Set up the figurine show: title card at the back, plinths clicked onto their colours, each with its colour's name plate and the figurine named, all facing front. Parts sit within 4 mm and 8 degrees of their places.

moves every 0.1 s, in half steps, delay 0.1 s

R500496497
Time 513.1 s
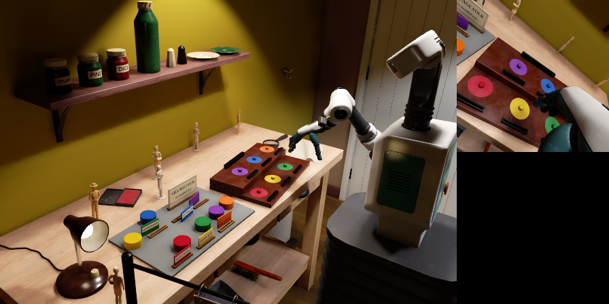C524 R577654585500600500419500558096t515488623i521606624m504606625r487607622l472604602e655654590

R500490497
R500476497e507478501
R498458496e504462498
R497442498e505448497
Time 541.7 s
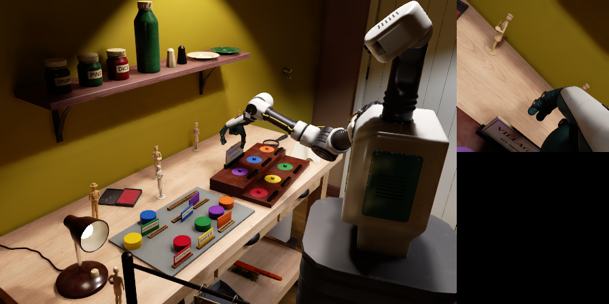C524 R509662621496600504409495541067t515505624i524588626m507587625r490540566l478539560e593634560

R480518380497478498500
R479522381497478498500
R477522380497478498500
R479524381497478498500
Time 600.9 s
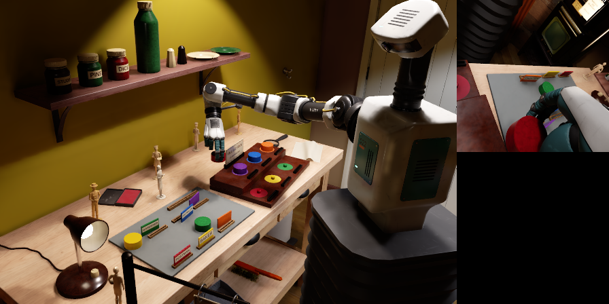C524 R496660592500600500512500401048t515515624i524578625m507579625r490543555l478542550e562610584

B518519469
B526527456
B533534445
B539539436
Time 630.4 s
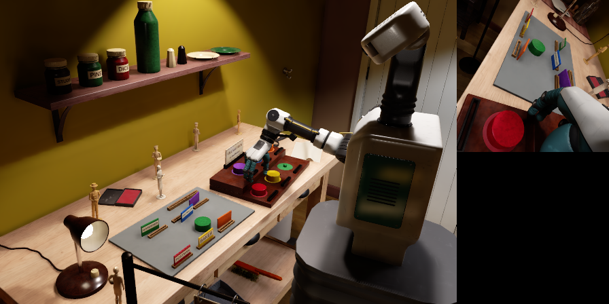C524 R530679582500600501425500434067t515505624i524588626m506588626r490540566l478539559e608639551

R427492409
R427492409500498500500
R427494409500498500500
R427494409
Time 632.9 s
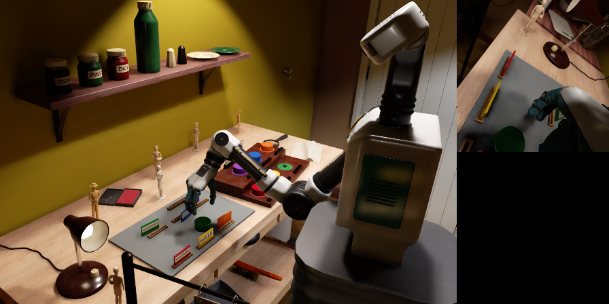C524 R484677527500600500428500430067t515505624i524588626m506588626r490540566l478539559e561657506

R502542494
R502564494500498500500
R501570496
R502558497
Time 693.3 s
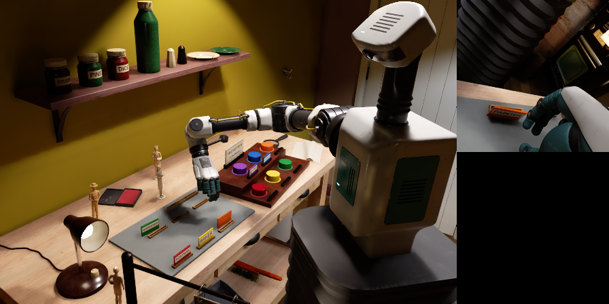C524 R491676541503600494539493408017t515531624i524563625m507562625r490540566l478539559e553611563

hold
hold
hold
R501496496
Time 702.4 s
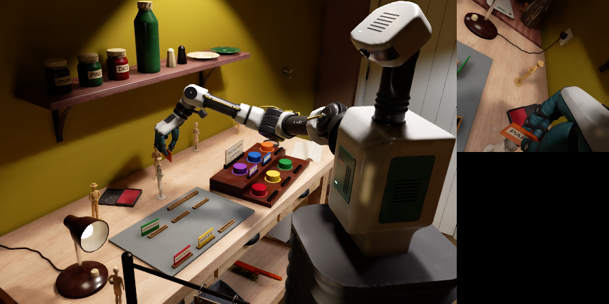C524 R453650582490600502416493446000t515537624i524552625m506552625r490543556l478542551e551617564

B501481431
B501480427
B502479422
B501479421
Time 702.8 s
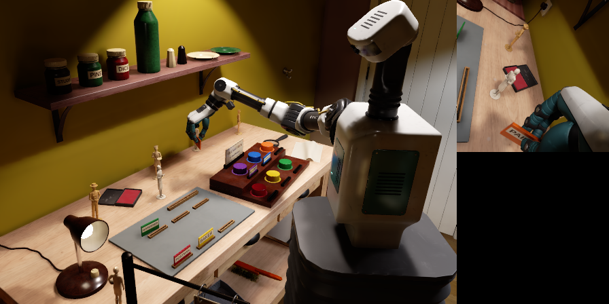C524 R483651615491600504407493465000t515537624i524552625m506552625r490543556l478542551e576616578

B501479421
B501480423
B501481428
B501483435
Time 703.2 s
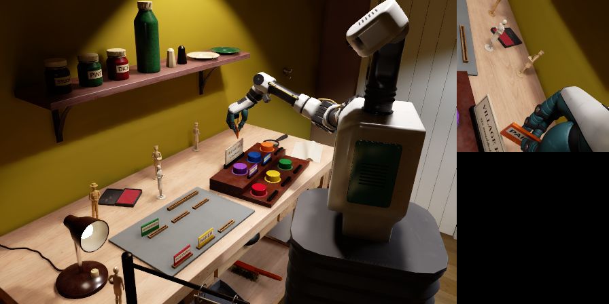C524 R523651642492600506401493487000t515537624i524552625m506552625r490543556l478542551e605616585

B501485442
B501487452
B501490463
B501494476
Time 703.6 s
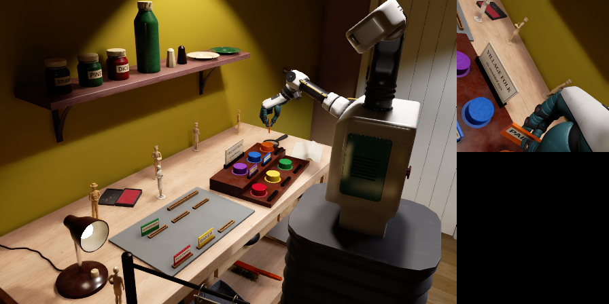C524 R554650656493599507400493503000t515537624i524552625m506552625r490543556l478542551e624616587

B501497488
hold
hold
hold
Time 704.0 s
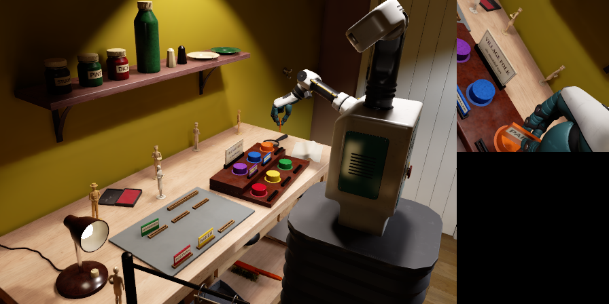C524 R561650658493599508400493506000t515537624i524552625m506552625r490543556l478542551e627616586

hold
R502506497500506500500
R502518497500512500500
R504534498500522500500
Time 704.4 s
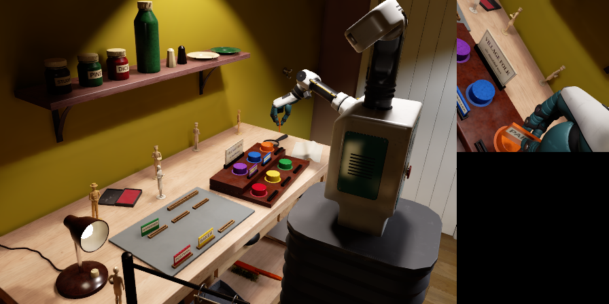C524 R561651658494600507401493508000t515537624i524552625m506552625r490543556l478542551e628617586

R506544499500528500500
R506550499500532500500
R503552500500534500500
R504554501500536500500
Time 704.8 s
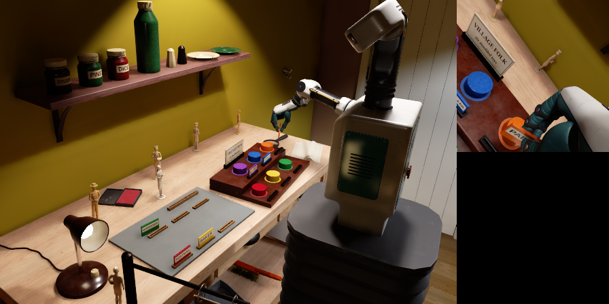C524 R562660659495600508404493526000t515537624i524552625m506552625r490543556l478542551e633619584

R503554500500534500500
R503548500500528500500t500509497i498494498m500496498
R501542498498522499500
R501532498500514500500
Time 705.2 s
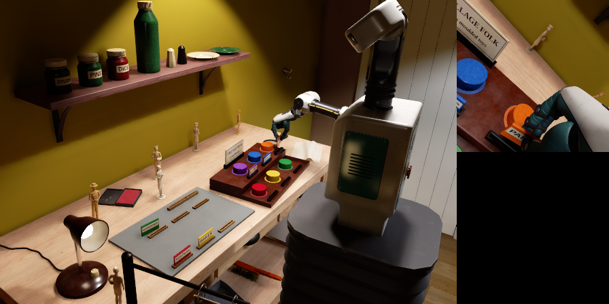C524 R562671659497600508411493546000t515537624i524552625m506552625r490543556l478542551e634624581

R501522496
R501510496
hold
hold
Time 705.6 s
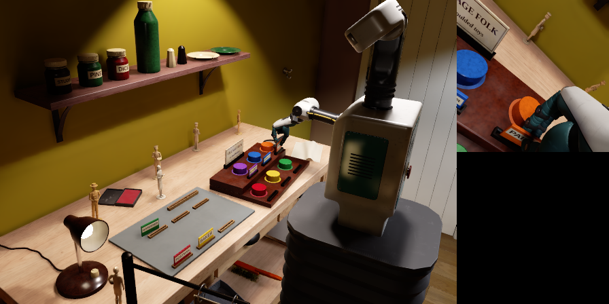C524 R563675659497600508414493550000t515537624i523551625m506552625r490543556l478542551e634627580

R500496497
hold
R500498497
R498500496500502500500
R497504498
R497506498502502501500
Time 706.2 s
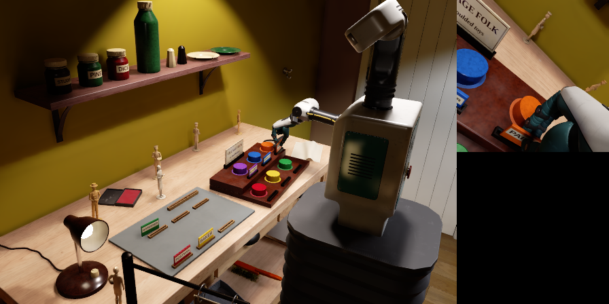C524 R562676659497600508414493550000t515537624i523551625m506552625r490543556l478542551e633627580

R498506496
R499504492
R499502492497500500500
R499502494492500504500
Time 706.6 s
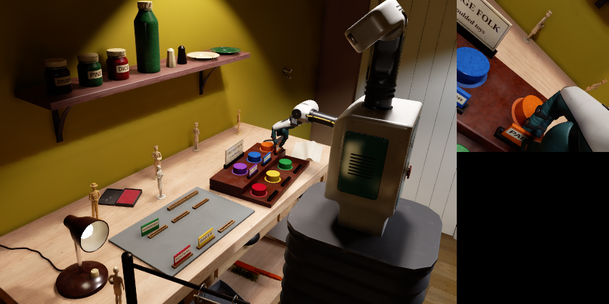C524 R562678659497600508414493551000t515537624i523551625m506552625r490543556l478542551e633628579

R498502499491500505500
R502504501491500505500
hold
hold
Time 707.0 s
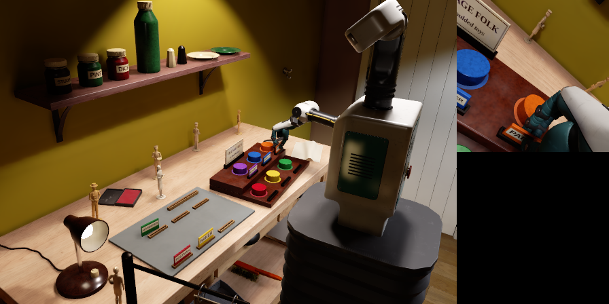C524 R562679659494600502414493551000t514537624i523551625m506552625r490543556l478542551e631628580

R500496497
hold
hold
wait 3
R498496499
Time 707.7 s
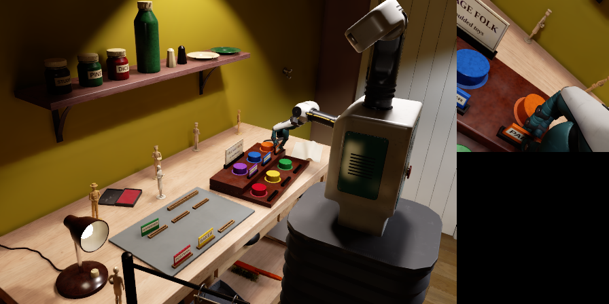C524 R562679659494600502414493551000t514537624i523551625m506552625r490543556l478542551e631629580

hold
hold
hold
Rt501507498i499496498m500498499
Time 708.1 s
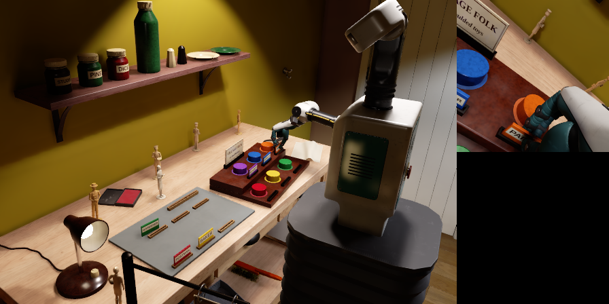C524 R562679659494600503414493551000t515537624i523552625m506552625r490543556l478542551e631629580

Rt500502500i500499500m500499500
Rt500499500i500501500m500501500
Rt500497500i500503500m500503500
Rt500495500i501507501m500505500
Rt500493500i500511500m500508500r500498504l500498504
Rt500497500i500508500l500499503
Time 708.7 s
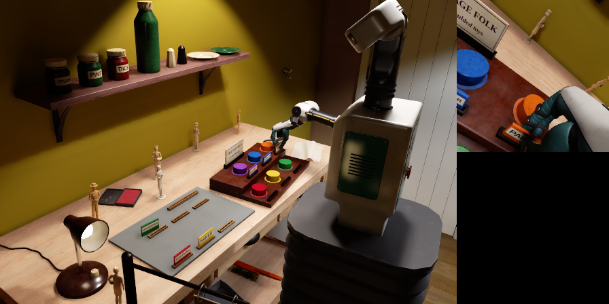C524 R562679659494600503414493551009t514533624i524557626m506556625r490543556l478542551e631629580

Ri500504499r500498507l501498506
Rr500500504
Rm500501500r500500504l500500503
R501494496r500500502l500500502
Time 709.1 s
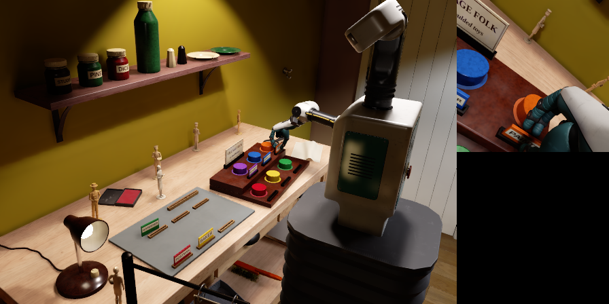C524 R562679659494600503414493551016t514531624i524562625m506562625r490541563l479539557e631629580

R501482496r500500502l500500502
R499468494500502500500r500500502
R490454477500510500500
R480452451500520500500r500499501
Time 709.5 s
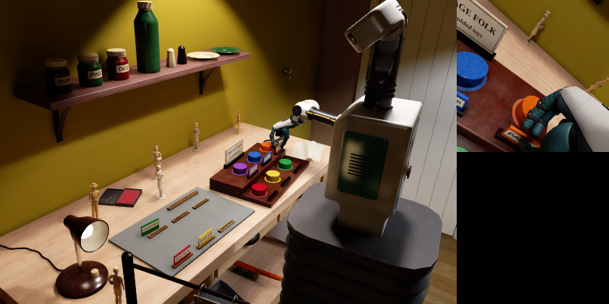C524 R562676659494600503415493552017t514531624i524562625m506562625r490541565l478539559e634626580

R467460423500528500500
R458474408502534501500
R451486398500536500500
R450490392500540500500
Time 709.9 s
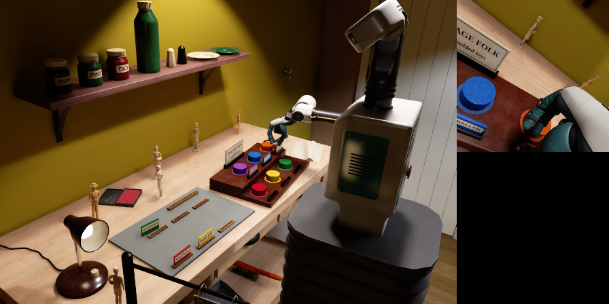C524 R556670645494600505426493567017t514531624i524562625m506562625r490540566l478539559e642623578

R449492394500540500500
R451492398502540501500
R450492402500538500500
R453492404500536500500
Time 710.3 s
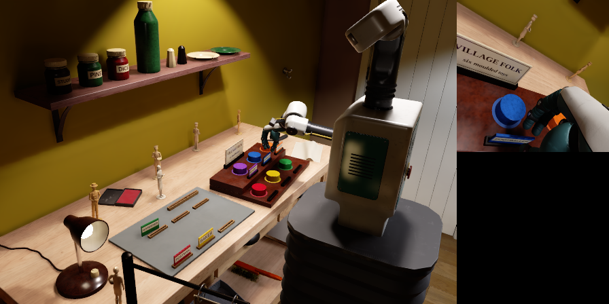C524 R546668625495600506446492584017t514531624i524562625m506562625r490540566l478539559e630648565

R455492406500534497500
R457494410500534497500
R459496417500530497500
R468496434500524497500
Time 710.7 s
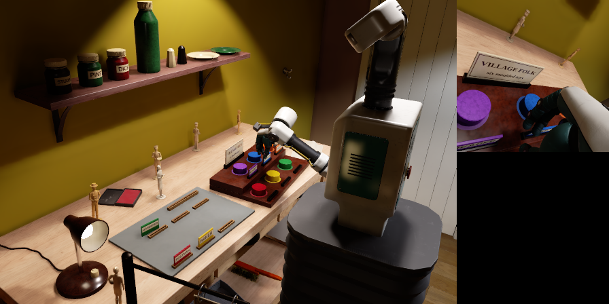C524 R538667608497600507467492594017t514531624i524562625m506562625r490540566l478539559e602665542

R479496455500516497500
R490498477
hold
hold
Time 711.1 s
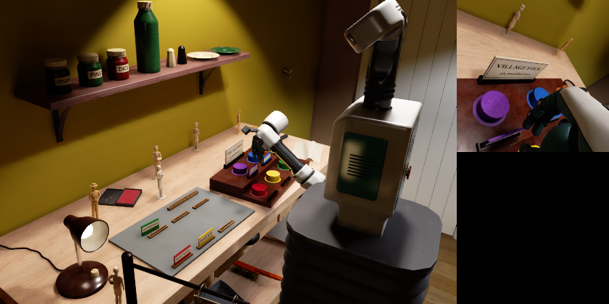C524 R535667600498600507476492597017t514531624i524562625m506562625r490540566l478539559e593667534

hold
hold
B500500502
B499500509
